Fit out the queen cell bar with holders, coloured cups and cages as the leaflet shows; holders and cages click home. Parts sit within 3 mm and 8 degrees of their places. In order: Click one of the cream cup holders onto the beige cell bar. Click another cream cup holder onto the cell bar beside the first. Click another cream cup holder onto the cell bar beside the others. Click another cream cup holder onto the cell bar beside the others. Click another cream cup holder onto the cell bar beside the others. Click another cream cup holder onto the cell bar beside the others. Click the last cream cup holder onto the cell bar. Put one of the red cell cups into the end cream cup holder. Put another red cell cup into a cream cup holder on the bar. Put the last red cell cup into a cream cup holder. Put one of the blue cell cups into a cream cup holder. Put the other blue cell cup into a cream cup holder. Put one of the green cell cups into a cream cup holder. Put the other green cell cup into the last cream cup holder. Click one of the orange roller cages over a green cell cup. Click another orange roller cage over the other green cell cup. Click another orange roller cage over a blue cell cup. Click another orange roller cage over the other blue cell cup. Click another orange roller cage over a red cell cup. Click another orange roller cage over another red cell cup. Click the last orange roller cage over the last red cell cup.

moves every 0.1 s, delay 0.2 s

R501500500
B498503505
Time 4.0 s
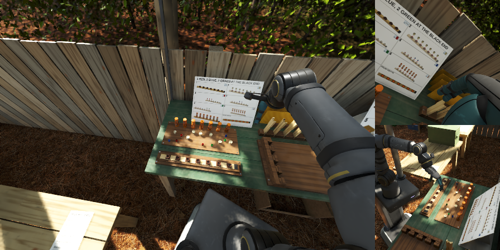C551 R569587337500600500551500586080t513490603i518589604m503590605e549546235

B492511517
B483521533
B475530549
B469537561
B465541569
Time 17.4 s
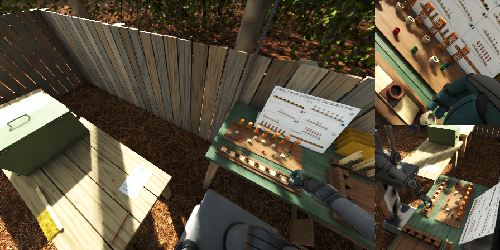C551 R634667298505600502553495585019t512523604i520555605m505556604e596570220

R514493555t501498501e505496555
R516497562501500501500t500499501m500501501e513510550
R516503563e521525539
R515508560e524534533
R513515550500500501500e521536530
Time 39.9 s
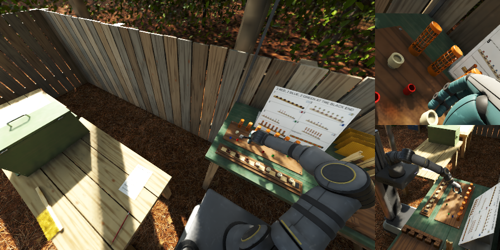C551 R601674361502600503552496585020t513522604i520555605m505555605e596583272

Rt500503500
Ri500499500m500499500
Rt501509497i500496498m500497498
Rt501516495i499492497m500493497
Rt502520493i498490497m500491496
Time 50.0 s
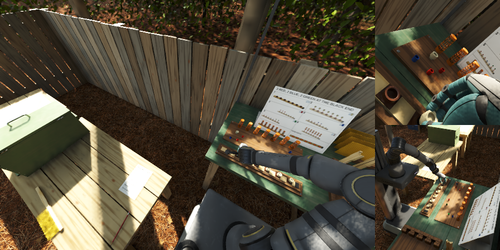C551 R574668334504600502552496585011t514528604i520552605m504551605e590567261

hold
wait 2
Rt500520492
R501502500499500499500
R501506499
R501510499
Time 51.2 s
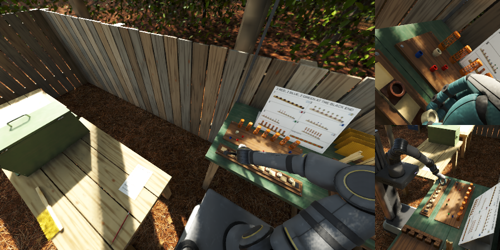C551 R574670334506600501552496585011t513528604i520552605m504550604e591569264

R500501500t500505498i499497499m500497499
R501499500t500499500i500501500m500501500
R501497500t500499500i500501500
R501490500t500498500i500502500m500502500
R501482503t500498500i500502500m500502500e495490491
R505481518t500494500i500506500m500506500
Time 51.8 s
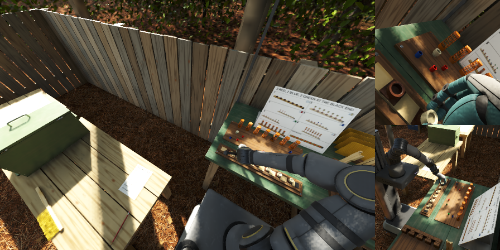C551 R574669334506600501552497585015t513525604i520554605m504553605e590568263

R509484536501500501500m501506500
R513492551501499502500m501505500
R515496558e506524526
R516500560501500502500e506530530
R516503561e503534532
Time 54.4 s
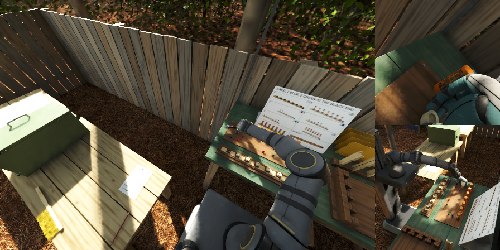C551 R585674379502600503552497585012t513527604i520551605m505553605e588592285

R497481494
R488475481
R480474467i498491497
R473478454e502462473
R468484447e500464472
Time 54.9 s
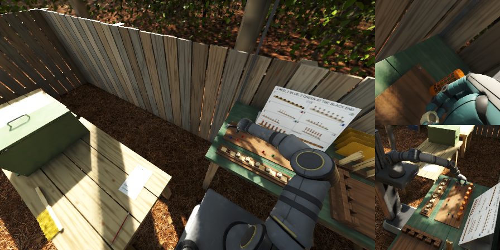C551 R581666372502600503552496585011t513528604i520551605m505553605e589585281

R466491444e498467473
R466495444e494470477
R469500448e493476481
R473503455e494482486
R480508467
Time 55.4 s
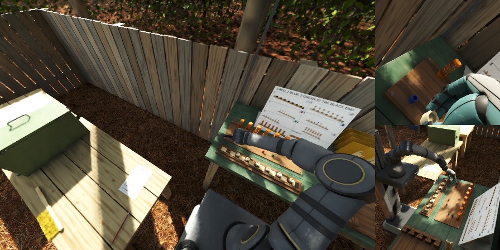C551 R567663349502600504552496585011t513528604i520551605m505553605e587571270

R487510478
R493509489
hold
hold
hold
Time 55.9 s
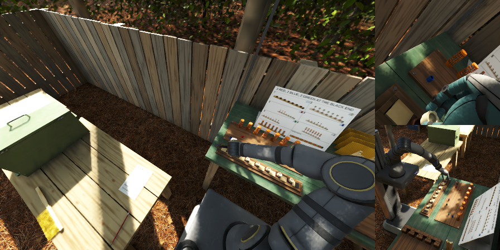C551 R562666342502600503552496585011t513528604i520551605m505553605e586569269

hold
R501502499t502520492i498489496m499489495
R500504499t502521492
R500506499
R500506500i498489496
R501505500
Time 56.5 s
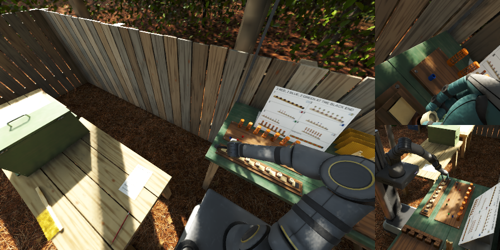C551 R562667341502600503552497585010t513528604i520551605m504552605e587569270

R501504500
hold
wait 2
R501502500499500499500
R500502500499500498500
R500506500
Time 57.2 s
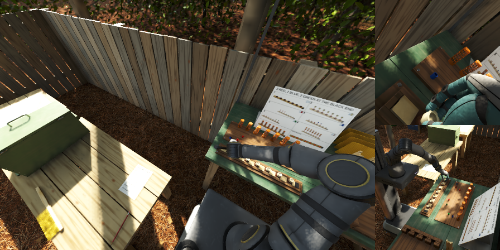C551 R562669342502600503552496585010t513528604i520551605m504552605e587570271

R501510500
R501511499
hold
hold
hold
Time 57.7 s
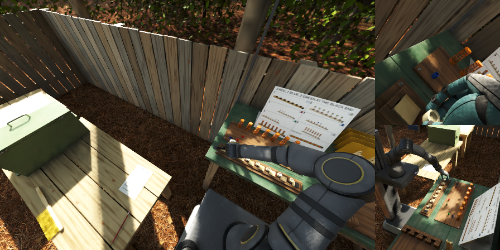C551 R562670342504600503552496585010t513528604i520551605m504552604e587571273

R502502499501500502500
R502498499502500503500
R503498498503500504500
R503499499503500504500
R503500499503500503500
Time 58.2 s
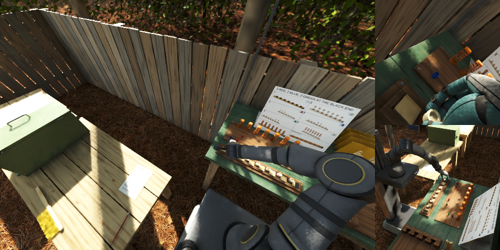C551 R562670342502600504552495585010t513528604i520551605m504552604e587571271

R502502499502500503500
R502505499
R502507499
R501508499t500521491i497488495m501490496
hold
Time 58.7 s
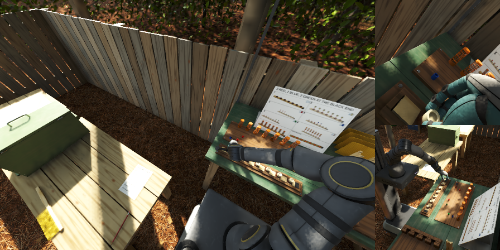C551 R562670342498600508552495585010t513528604i520551605m504552604e589571270

hold
hold
R501502500t500516494i499491497m500493498e503504500
R501500500t500506498i500497499m500497499
R501499500t500499500i500501500m500501500
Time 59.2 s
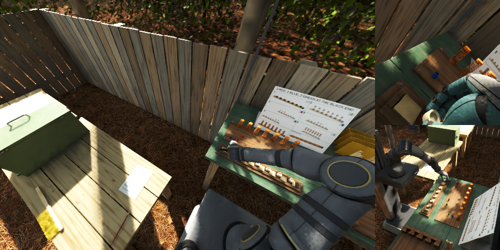C551 R562671342498600508552494585011t513528604i520551605m505552604e589572270

R501497500t500499500i499502500m500501500
R501489501t500499500i499502500m500502500
R505481504500500499500t500498500i500502500m500502500
R517481518499500499500t500495500i500505500m500505500
R531487533498500498500t500494500e502504503
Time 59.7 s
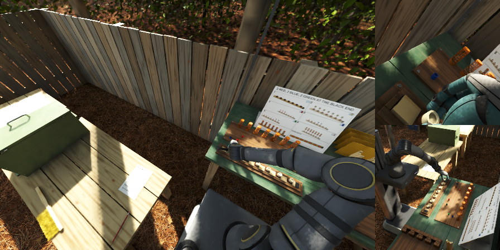C551 R563667342498600507552495585017t513525604i520554605m504554605e588570268

R541498545497500498500t500496500m501503500e507517512
R544506548498500498500e509525518
R539516543498500498500e508529521
R532522534
R520525521
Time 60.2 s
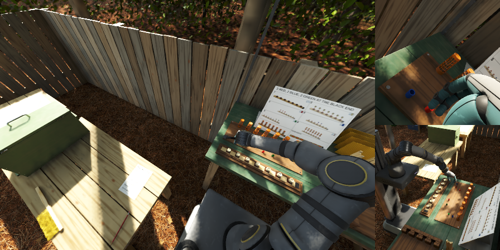C551 R579667360501600503552497585026t513520604i520558605m505559605e590576273

R510523509500500499500
R503516502
hold
hold
hold
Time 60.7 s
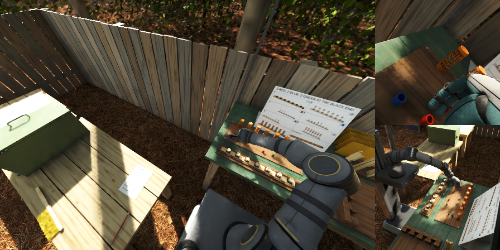C551 R583675364502600503552497585026t513520604i520558605m505559605e591583278

Rt500502500i500498500m500498500
Rt500505500i500496500m500496500
hold
Rt500504500i500496500m500496500
Rt500503500i500496500m500496500
Rt500503500i500496500m500496500
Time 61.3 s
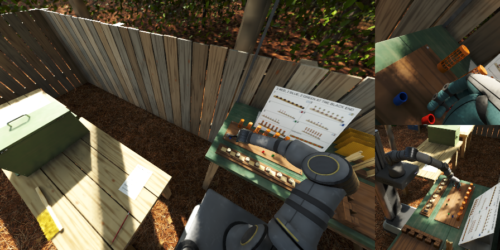C551 R583675364502600503552497585016t513525604i520554605m505554605e591583278

Rt500503500i500496500m500496500
Rt500504500i500496500m500496500
Ri500496500m500496500
Rt500504500i500495500m500496500
Rt500499500i500495500m500496500
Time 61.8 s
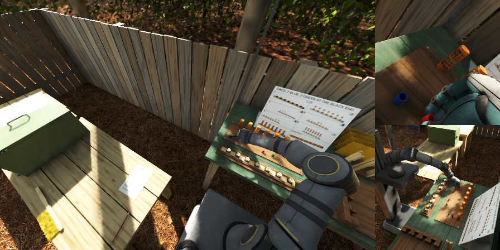C551 R583675364502600503552497585007t513529604i520548605m505548605e591583278

Rt500502500i500499500m500500499
Rt500506498i499499499m500499499
hold
R500498500t501507498i499497499m500497500
R500490499
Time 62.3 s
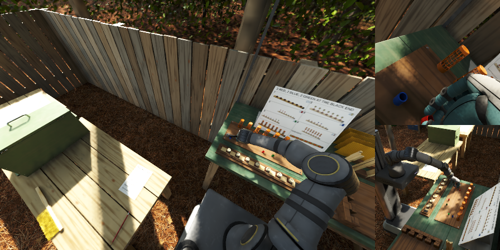C551 R583675364502600503552497585005t513530604i520547606m506548605e591583278

R497480496
R489471487
R478467476e493470480
R468471465e491467478
R462479458e489469479
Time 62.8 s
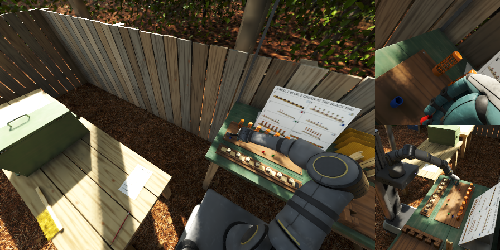C551 R579667360502600503552496585004t513530604i520547606m506547606e589576274

R462489458e487474483
R466497462e488482488
R474504471e492491495
R483509481
R491508490
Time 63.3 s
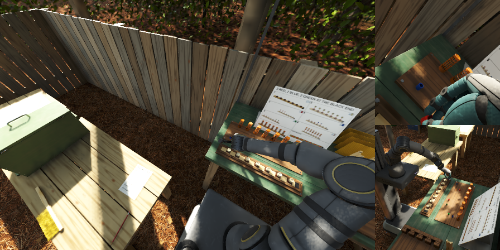C551 R565662344502600504552496585004t513530604i520547606m506547606e585566267

hold
hold
hold
R501500500
Rt500505499m499497498
R501502500
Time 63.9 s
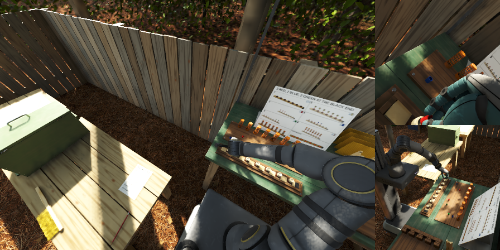C551 R562664342502600503552497585004t513530604i520547606m506547606e585566268

R501503500
R501505500
R502505500
R501504500
R501503500
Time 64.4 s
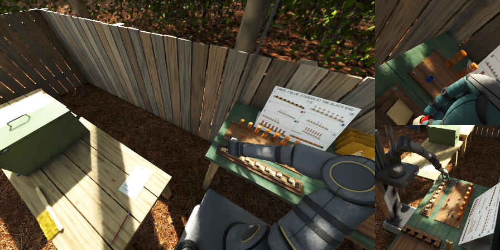C551 R562665342502600503552497585004t513529605i520546606m505546605e585567269

hold
R501501499
hold
hold
R500500500
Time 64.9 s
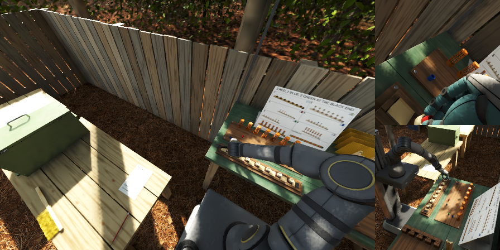C551 R563666341502600503552497585004t513529605i520546606m505546605e585568269

hold
Rt500504499i500498499m500499499
R501500500t500501500i500499500m500499500
Rt500499500i500501500m500501500
R501501500t500499500i500502500m500501500
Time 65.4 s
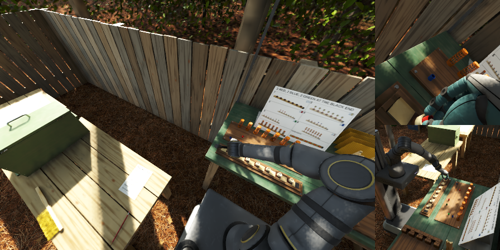C551 R562666342502600503552497585005t513529605i520547606m505547605e585568269

Rt500498500i500502500m500502500
Rt500498500i500503500m500503500
R501498500t500495500i500507500m500506500
R503490502i500507500m500506500
R508483507
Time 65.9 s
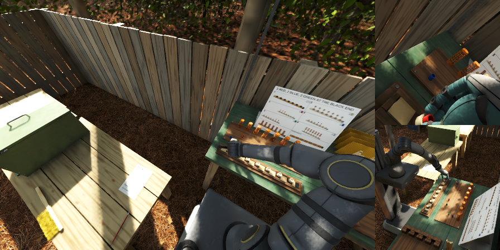C551 R563667342502600503552497585012t512526605i520551606m505551605e586568269

R521483519
R534489532e509507500
R546497542m500501500e515518508
R550503546e516525513
R551509546e515530517
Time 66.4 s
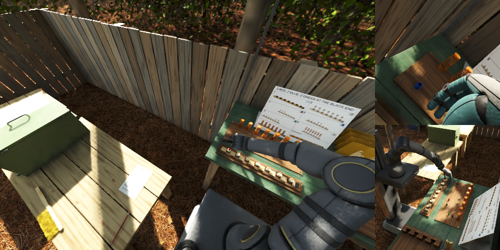C551 R572662351501600503552497585020t512523605i520556606m505555605e587569269

R549514544e513535520
R542521537
R532527529
R519528517
R509525508
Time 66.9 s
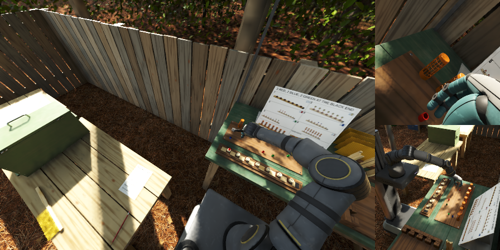C551 R591668368501600502552497585020t512523605i520556606m505556605e592583276

R502516502
R501508500
hold
hold
hold
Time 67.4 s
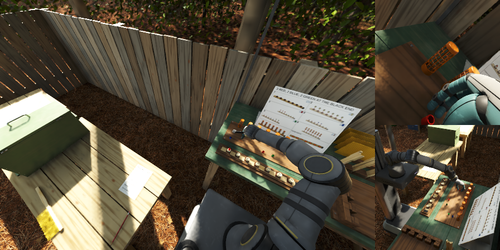C551 R593675370502600503552497585020t512523605i520556606m505556605e592588279

Rt500506499i500494499m500495500
hold
Rt500506500i500494500
Rt500504500i500496500m500495500
Rt500503500i500496500m500495500
Rt500504500i500495500
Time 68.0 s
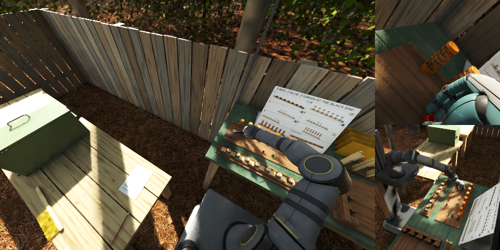C551 R593675370502600503552497585008t513529604i520549605m505550605e592588279

Rt500499500i500495500m501500500
Rt500502499i499499499m500499499
Rt501506498i499498499m500497499
Rt501506498i499500499m500497499
R500494499t501505499
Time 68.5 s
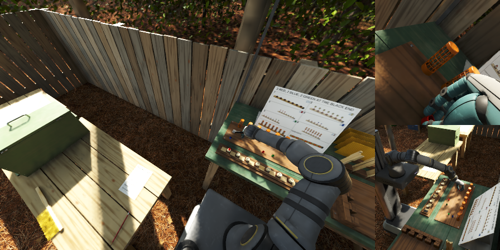C551 R593675370502600503552497585005t512529604i520547605m505548605e592588279

R499485498
R496476490i500498499
R489469478t500504499
R482470463e498463472
R476475452e495461468
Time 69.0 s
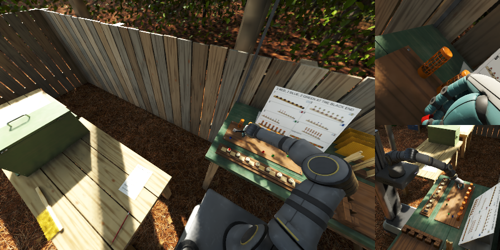C551 R592669367502600503552496585005t513530604i520547605m506547605e592582276

R473483446t500505499e492463467
R471490444e489465469
R472495446e488471472
R474500451t500505498
R479504460
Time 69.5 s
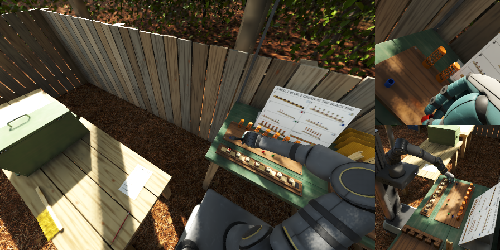C551 R579661344502600504552496585004t513530605i520547605m506548605e589566263

R485509472
R492510484
hold
hold
hold
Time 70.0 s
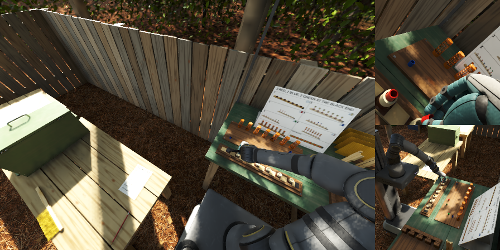C551 R574664334502600503552496585004t513530604i520547605m506548605e587563259

hold
R500502499
R500504499
R500505499
R501505499
R501505500
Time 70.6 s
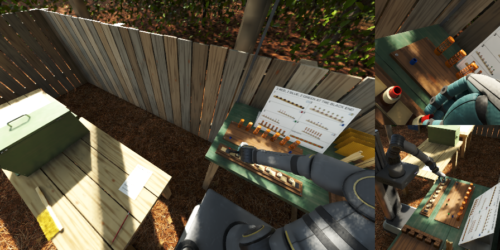C551 R574665334502600503552497585004t513530604i520547605m506548605e587564259

R501504500
hold
R500501500
hold
R500500500500499500500
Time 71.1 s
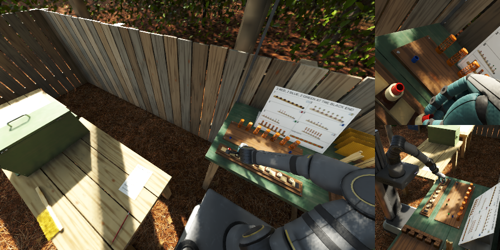C551 R574667334502600503552497585004t513531604i520547605m506548605e588565260

hold
Rm499496498
Rt501503499m500497499
R501500500t500501500i500499500m500499500
Rt500499500i500501500m500501500
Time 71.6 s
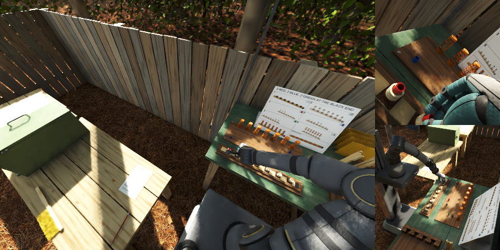C551 R574667334502600503551497586004t513530604i520547605m505547605e588565260

Rt500499500i500502500m500502500
Rt500498500i500502500m500503500
Rt500498500i500503500m500503500
R501499500t500495500i500506500m500507500
R504492500m500505500
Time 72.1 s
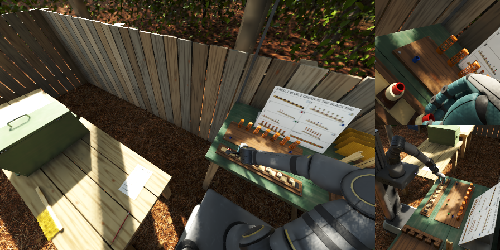C551 R574667334502600503551497586009t513528604i521550605m505550606e588565260

R511484501e494490488
R529483505t500498500e498491484
R547488509e505498485
R562496511i499501500
R569502512
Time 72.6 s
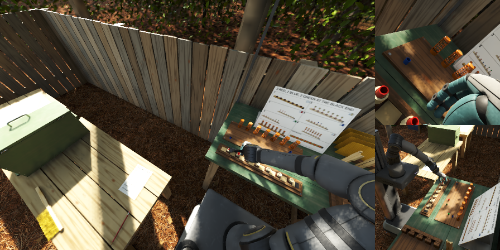C551 R582662336502600503551497586019t513524604i521555605m505555606e588562256

R570508512
R567513511e521522503
R557520510e523526505
R545526507
R527528505
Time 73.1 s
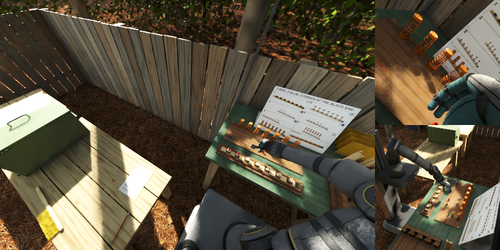C551 R610666341501600503551497586019t513523604i520556605m505555606e595569255

R513525502
R503516501
hold
hold
R500500500
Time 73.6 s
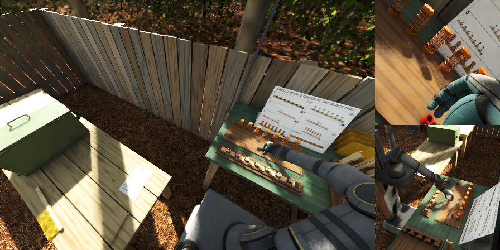C551 R617675342502600503551497586020t513523604i520556605m505555606e600577258

hold
Rt500502500i500498500m500497500
Rt500505500i500496500m500494500
hold
Rt500504500i500496500m500494499
Rt500504500i500496500m500494499
Rt500504500i500496500m500495500
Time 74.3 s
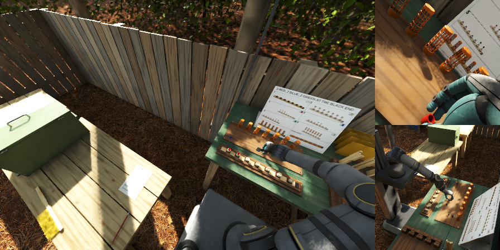C551 R617675342502600503551497586011t513527604i520552605m505550606e601577258

Rt500504500i500495500m500495500
Rt500501500i500499500m500500499
Rt500506498i500498499m500499498
hold
R500498500t501507498i499496499m500496499
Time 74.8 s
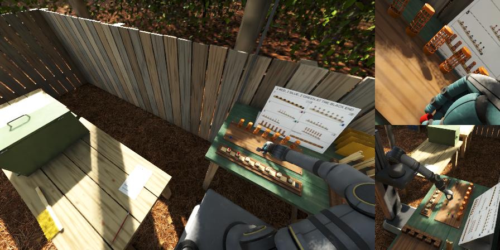C551 R617675342502600503551497586006t513529605i520549606m505546605e601577258

R498489499
R494478497
R481469491e483473488
R466467484
R452473476
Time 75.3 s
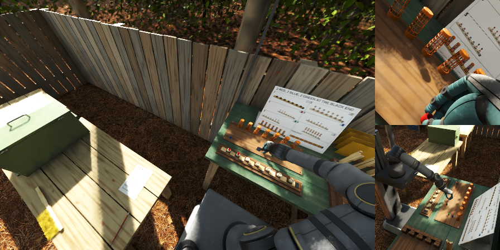C551 R616671341502600503551496586004t513530605i520549606m506545605e597572256

R444481472
R444491472e479477487
R449498475e486485491
R462505481e496495496
R474509488
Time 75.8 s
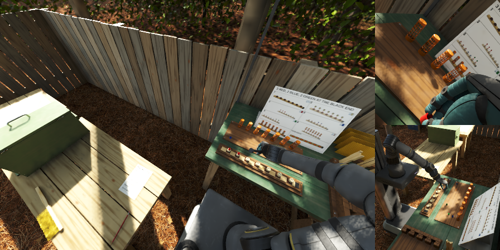C551 R593661330502600503551496586004t513530605i520549606m506545605e588560249

R487508494
hold
R499502499
hold
hold
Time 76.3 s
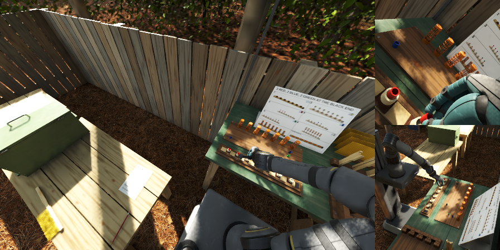C551 R586664327502600503551496586004t513530605i520549606m506545605e589561250

R502501499m499499499
R502503499
R502505499
R501505499
R501505500
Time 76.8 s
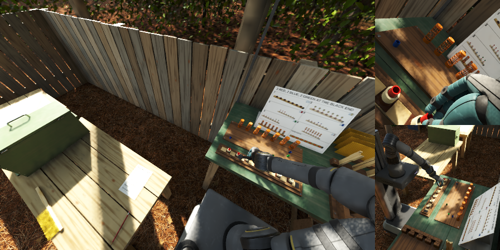C551 R587665327502600503551497586004t513530605i520549606m505545605e589562250

R501504500t500504499m500499500
hold
hold
hold
Rt500502499i500498499
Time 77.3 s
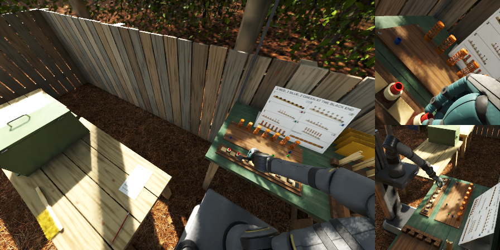C551 R587666327502600503551496586004t513530605i520549606m505545605e591563250

R501502500t500501500i500501500
Rt500499500m500501500
Rt500498500i500502500m500502500
R500500500t500497500i500502500m500503500
Rt500497500i500503500m500504500
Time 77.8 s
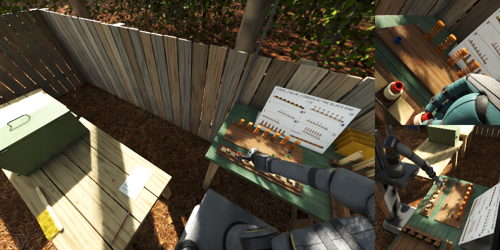C551 R587667327502600503551497586007t513529605i520550606m505545605e591563250

Rt500495500i500505500m500509500
hold
hold
hold
hold
